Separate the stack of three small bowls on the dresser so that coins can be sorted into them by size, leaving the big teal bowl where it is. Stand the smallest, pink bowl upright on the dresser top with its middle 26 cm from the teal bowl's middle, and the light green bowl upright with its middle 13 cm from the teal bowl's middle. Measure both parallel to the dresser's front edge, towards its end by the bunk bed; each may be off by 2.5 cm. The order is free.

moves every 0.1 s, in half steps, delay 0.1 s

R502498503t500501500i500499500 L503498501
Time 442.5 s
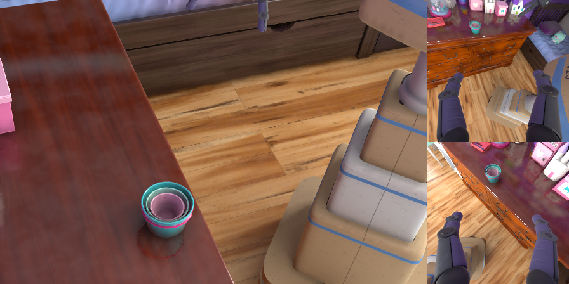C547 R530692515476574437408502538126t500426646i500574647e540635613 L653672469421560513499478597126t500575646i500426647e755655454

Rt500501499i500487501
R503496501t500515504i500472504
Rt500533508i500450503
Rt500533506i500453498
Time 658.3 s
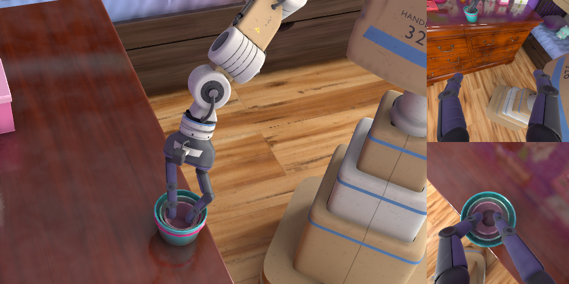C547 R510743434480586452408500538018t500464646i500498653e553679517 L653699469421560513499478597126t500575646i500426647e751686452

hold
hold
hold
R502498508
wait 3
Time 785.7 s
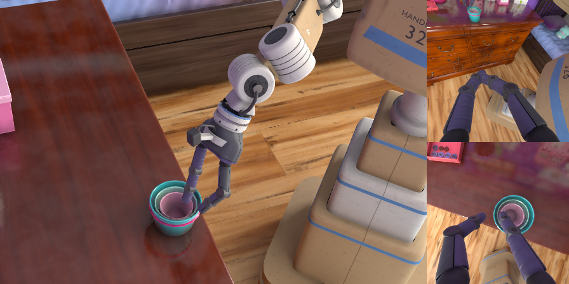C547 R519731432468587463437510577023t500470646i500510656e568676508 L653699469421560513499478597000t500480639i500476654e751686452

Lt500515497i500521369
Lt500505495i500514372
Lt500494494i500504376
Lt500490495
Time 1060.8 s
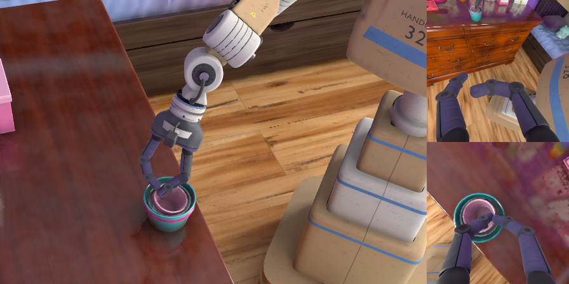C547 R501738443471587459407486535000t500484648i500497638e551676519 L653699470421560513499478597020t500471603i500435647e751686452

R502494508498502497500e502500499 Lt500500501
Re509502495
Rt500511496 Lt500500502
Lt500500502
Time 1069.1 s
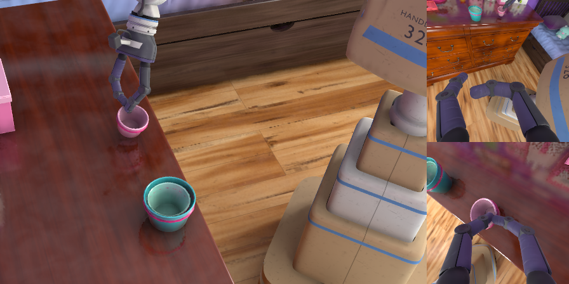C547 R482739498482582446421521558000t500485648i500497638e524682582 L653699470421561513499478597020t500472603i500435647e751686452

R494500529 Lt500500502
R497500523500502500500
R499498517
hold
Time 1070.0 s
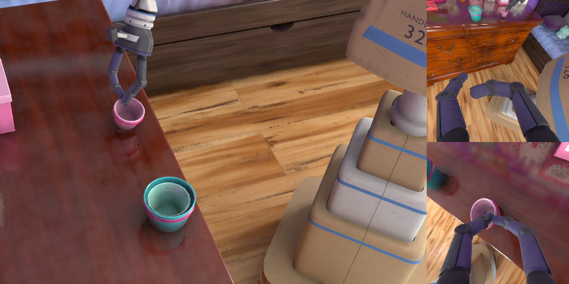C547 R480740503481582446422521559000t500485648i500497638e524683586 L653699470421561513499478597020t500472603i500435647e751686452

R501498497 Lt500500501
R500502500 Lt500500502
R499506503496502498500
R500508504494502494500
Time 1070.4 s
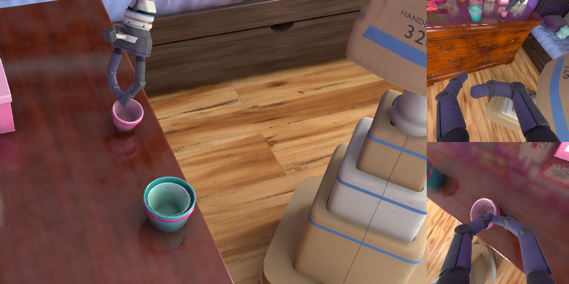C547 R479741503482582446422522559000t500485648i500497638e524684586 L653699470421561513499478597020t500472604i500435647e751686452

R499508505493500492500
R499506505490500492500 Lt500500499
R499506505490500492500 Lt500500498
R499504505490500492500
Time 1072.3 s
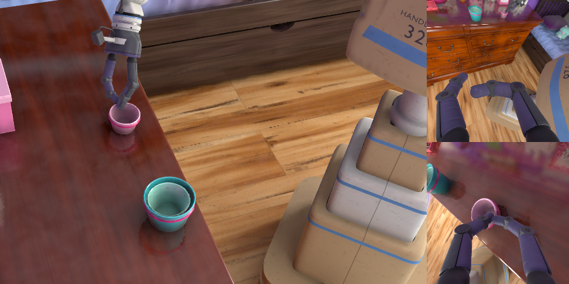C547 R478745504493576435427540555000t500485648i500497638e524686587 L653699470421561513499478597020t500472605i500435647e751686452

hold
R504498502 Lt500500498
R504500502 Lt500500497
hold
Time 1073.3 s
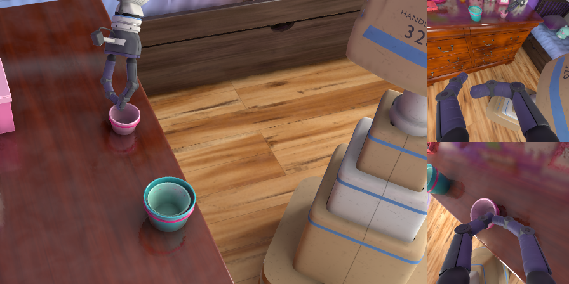C547 R478746504493576435427540555000t500484648i500499639e524686587 L653699470421561513499478597020t500472604i500435647e751686452

R503498501t500496499i500507504
Rt500496500i500502503
Rt500498499i500499501 Lt500500498
Lt500500497
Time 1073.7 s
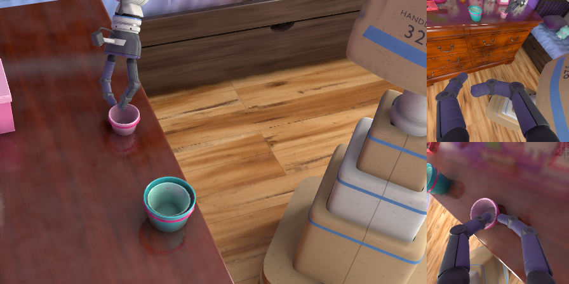C547 R478746504493576435427540555011t500479646i500506644e524686587 L653699470421561513499478597020t500472604i500435647e751686452

Rt500501500
Rt500501500i500499500
Lt500500501
hold
Lt500500502
hold
R503494501
R504488502
R504480502 Lt500500498
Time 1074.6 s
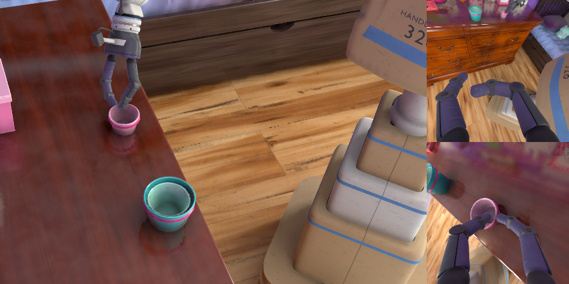C547 R478746504493576435427540555009t500480646i500505644e524686587 L653699470421561513499478597020t500472605i500435647e751686452

R503468501
R503458501
R503442501
R503430501 Lt500500501
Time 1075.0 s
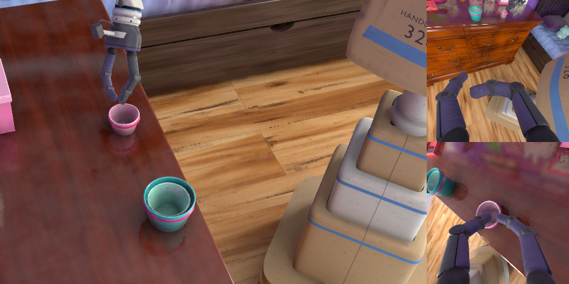C547 R478739504492576435427540555008t500480646i500505644e524684587 L653699470421561513499478597020t500472603i500435647e751686452

R504452500
R504482500 Lt500500502
hold
hold
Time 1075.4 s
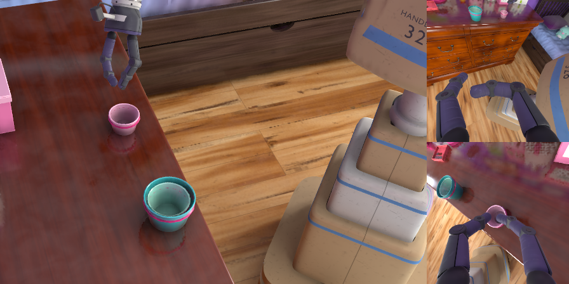C547 R478731504492576435427540555008t500480646i500505644e524682585 L653699470421561513499478597020t500471604i500435647e751686452

R504496502i500494496
Lt500500498
hold
hold
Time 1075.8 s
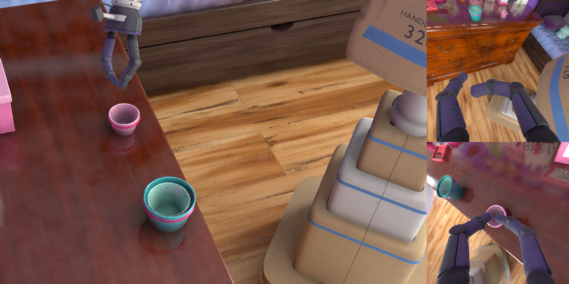C547 R478731504493576435427540555003t500480646i500499641e524682585 L653699470421561513499478597020t500471603i500435647e751686452

hold
hold
Lt500500501
Lt500500502
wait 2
R508494486508494509500
R513492471513490518500 Lt500500499
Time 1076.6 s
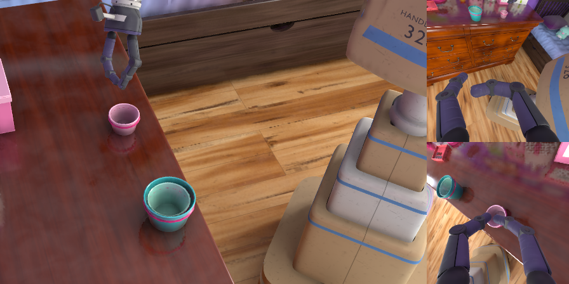C547 R478731504492576436426539555003t500480646i500499640e524681584 L653699470421561513499478597020t500472605i500435647e751686452

R518488459515490521500 Lt500500498
R521486453516490523500
R524484446516490523500
R526484442516490523500 Lt500500501
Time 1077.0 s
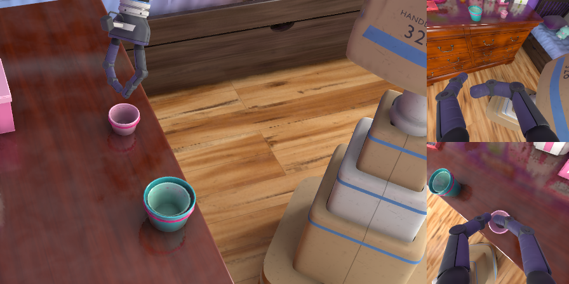C547 R481729494484581444417520552003t500480646i500499640e524676575 L653699470421561513499478597020t500471603i500435647e751686452

R526484438515490521500
R527484432515490521500 Lt500500502
R530488429516490523500e522466419
R530494429515490521500
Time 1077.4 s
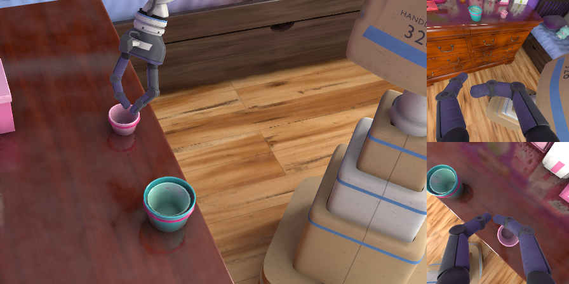C547 R486727480475584453411500546003t500480646i500499640e527670560 L653699470422561513499478597020t500471605i500435647e751686452

R528498430513490522500 Lt500500498
R528506430513490522500
R529510431515488521500
R529514431516488523500
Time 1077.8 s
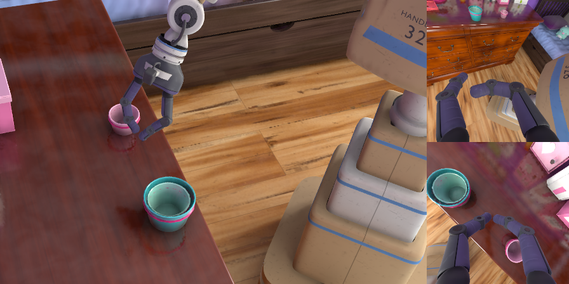C547 R492728464464584460410480538003t500480646i500499640e535667541 L653699470422561513499478597020t500471603i500435647e751686452

R528516437513490522500 Lt500500501
R525518441515490521500
R520518448516490523500 Lt500500502
R521516453514490524500
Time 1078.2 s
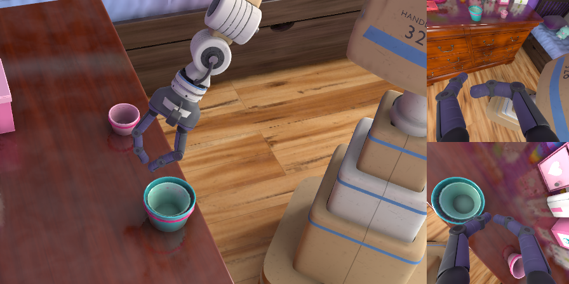C547 R497733449454582466412462527003t500480646i500499640e549671523 L653699470421561513499478597020t500471604i500435647e751686452

R519512461513490522500
R515506470514490520500 Lt500500498
R510500485508494514500
hold
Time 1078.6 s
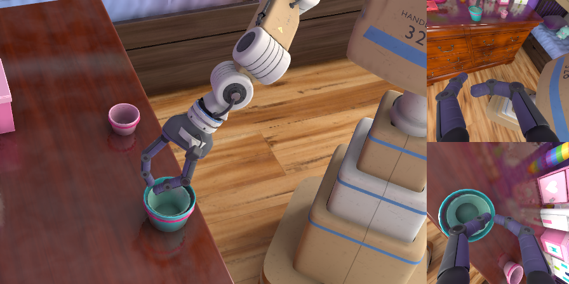C547 R500735441444578471417446515003t500480646i500499640e562678511 L653699469421560513499478597020t500471604i500435647e751686452

hold
Lt500500501
hold
Lt500500502
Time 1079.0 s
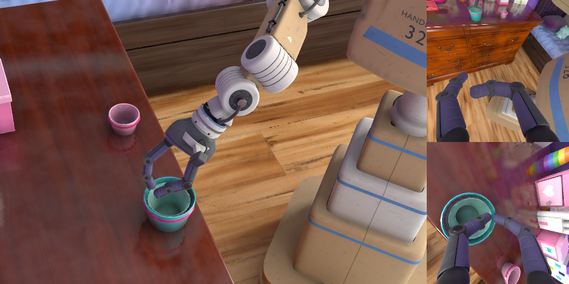C547 R500735440443577471418445515003t500480646i500499640e562678511 L653699470421560513499478597020t500471604i500435647e751686452

R503502505
R502510503
R502516503 Lt500500498
R503516505
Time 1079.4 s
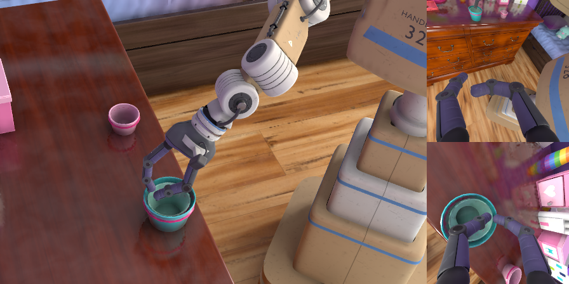C547 R500737440443577471418445515003t500480646i500499640e563680510 L653699469421560513499478597020t500471605i500435647e751686452

R501512506
R502508508
R502506508 Lt500500501
R502504508
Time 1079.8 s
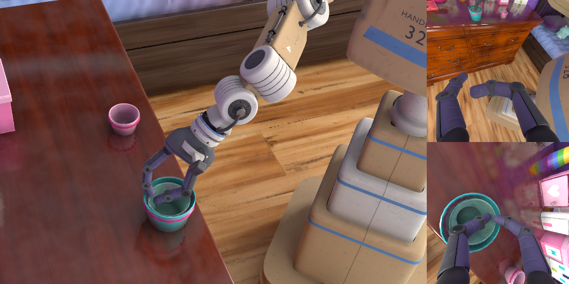C547 R500740440443577471418445515003t500480646i500499640e563681510 L653699470421560513499478597020t500471603i500435647e751686452

R502502508 Lt500500502
hold
hold
R505500509 Lt500500498
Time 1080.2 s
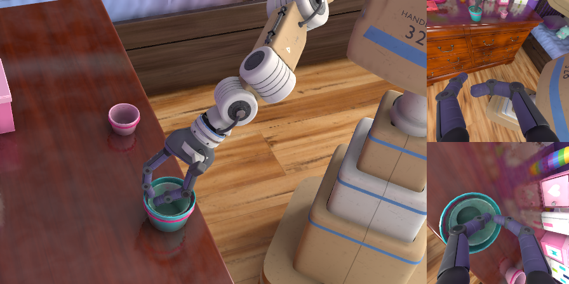C547 R500740440443577471418445515003t500480646i500499640e563681510 L653699470421560513499478597020t500471605i500435647e751686452

R507500508
R507500508
R506498506i500498499
R506494506i500497498 Lt500500501
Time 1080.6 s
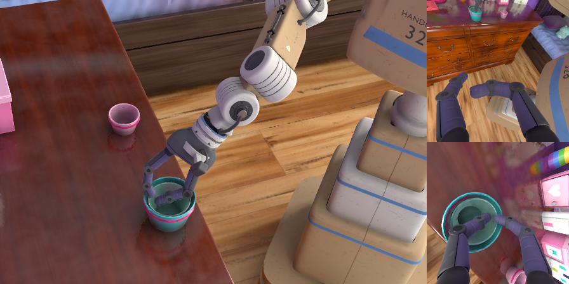C547 R501740440443577471418445515004t500480646i500500641e562681510 L653699470421560513499478597020t500471603i500435647e751686452

R504492507i500496497
R498488508i500497498 Lt500500502
R497488507i500500501 Lt500500501
Ri500502501
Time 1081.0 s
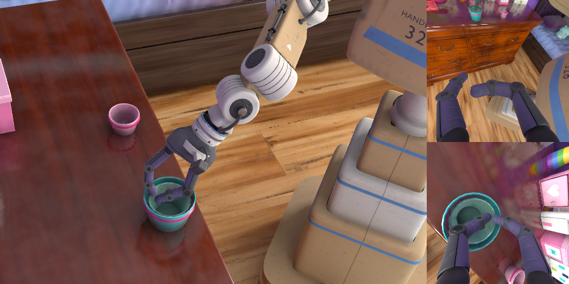C547 R500739440443577471418445515001t500480646i500497639e563680510 L653699470421560513499478597020t500471605i500435647e751686452

Ri500502501 Lt500500498
hold
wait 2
R501500513 Lt500500501
R499504517501500502500
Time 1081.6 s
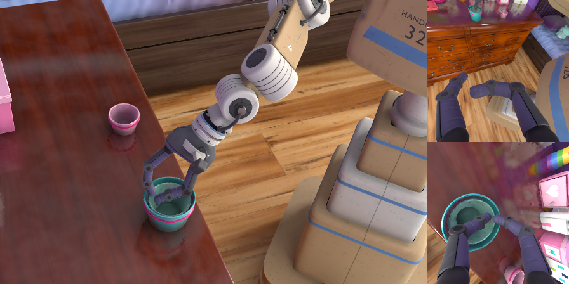C547 R500739440443577471418445515003t500480646i500499640e562680511 L653699469421560513499478597020t500471603i500435647e751686452

R499504514 Lt500500502
R502504508
R501504506
R501504506
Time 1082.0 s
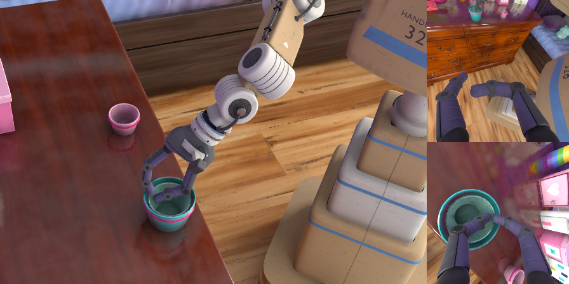C547 R500740441443577471418444515003t500480646i500499640e561680511 L653699470421560513499478597020t500471605i500435647e751686452

Lt500500498
Ri500500501 Lt500500497
R504498507
R506498506i500501502
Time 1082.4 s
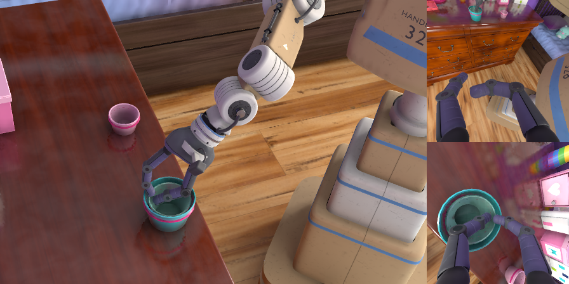C547 R500741441443577471418444515003t500480646i500499640e561680511 L653699470421560513499478597020t500471603i500435647e751686452

R506498506 Lt500500501
R506498506
R505496504i500500499 Lt500500502
R503492505i500498498 Lt500500502
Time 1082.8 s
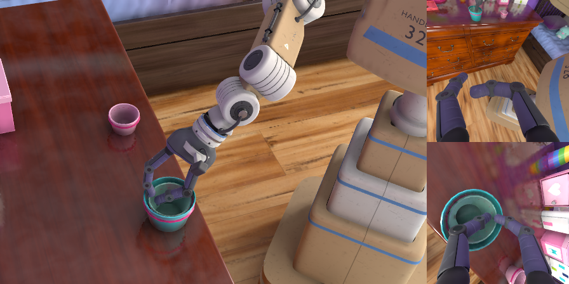C547 R501741441443577471418444515004t500480646i500500642e561680511 L653699470421560513499478597020t500471604i500435647e751686452

R500488507i500497496
R496488509
R498492508i500500499
Ri500501502 Lt500500498
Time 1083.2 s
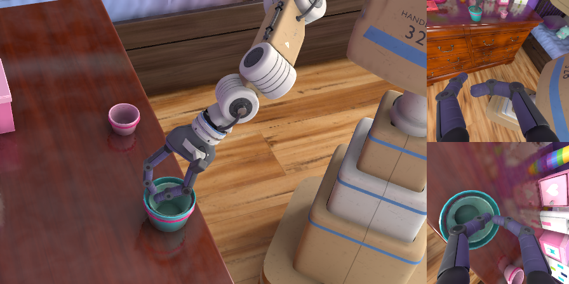C547 R500739441443577471418444515001t500480646i500498638e561679511 L653699470421560513499478597020t500471605i500435647e751686452

hold
hold
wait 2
R500500507 Lt500500501
R500502507 Lt500500502
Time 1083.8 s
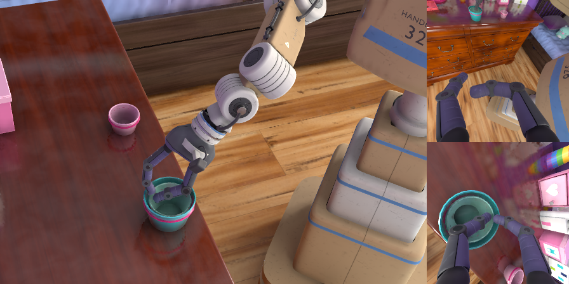C547 R500739441443577471418444515002t500480646i500499640e561679511 L653699470421560513499478597020t500471604i500435647e751686452

R501502506
R501502506
R502502508
R502502508i500501500 Lt500500499
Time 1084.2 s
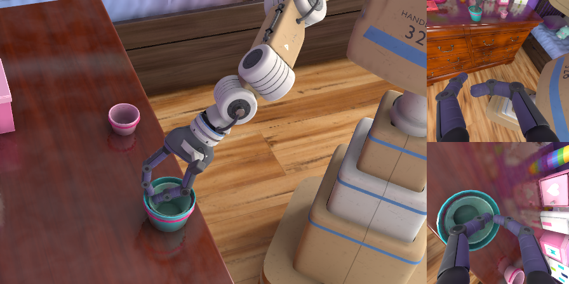C547 R500740441443577471418444515002t500480646i500498640e561680511 L653699469421560513499478597020t500471605i500435647e751686452

R500502507 Lt500500498
hold
R502500508i500503501
Ri500503502 Lt500500501
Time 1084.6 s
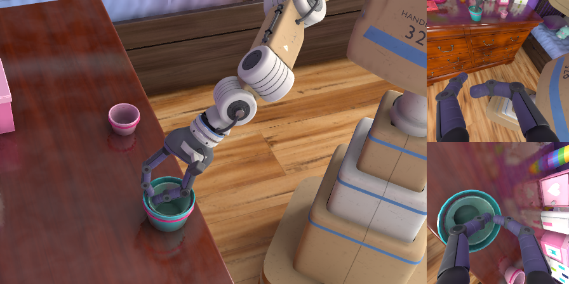C547 R500741441443577471418444515002t500480646i500499640e561680511 L653699469421560513499478597020t500471603i500435647e751686452

Ri500503502
hold
Lt500500501
Ri500500501
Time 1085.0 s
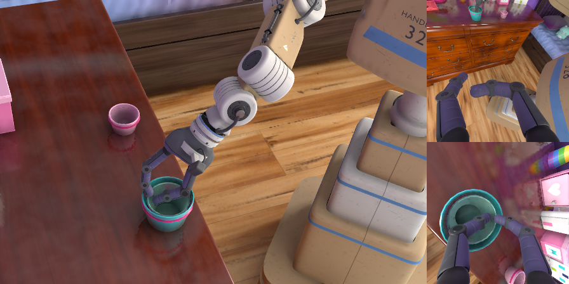C547 R500741441443577471418444515004t500480646i500500641e561680511 L653699469421560513499478597020t500471605i500435647e751686452

R501498506499498498500i500499500 Lt500500499
R501498506497498495500i500498499
R502500508496500493500i500498498
R502500508497500495500i500497498
